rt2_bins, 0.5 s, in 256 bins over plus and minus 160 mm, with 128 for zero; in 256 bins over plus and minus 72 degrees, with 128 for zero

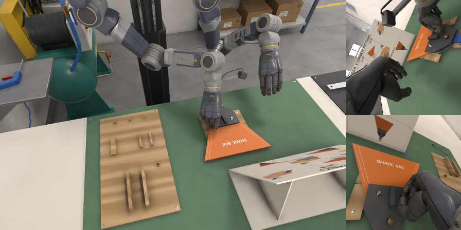R 447 172 11, 0 14 -99, 92 -39 -5, 2, tips 17 35 106, 18 60 107, 6 43 66, -10 40 59, -22 40 54. L 400 378 96, 33 18 -93, -83 52 -20, 30, tips 15 -24 125, 21 -69 126, 4 -69 125, -12 -70 122, -27 -72 109. Base. Camera 909 -79 699, -61 11 -78, 22 98 -3

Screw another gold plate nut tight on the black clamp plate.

0 130 129 128 124 118 215 255 128 130 127 128 127 128 128 128 134 128 128 133 129 127 132 128 128 128 128 128 128 176 128 128 128 128 128 128 128 128 128 128 128 128 128 128 128 128 128 128
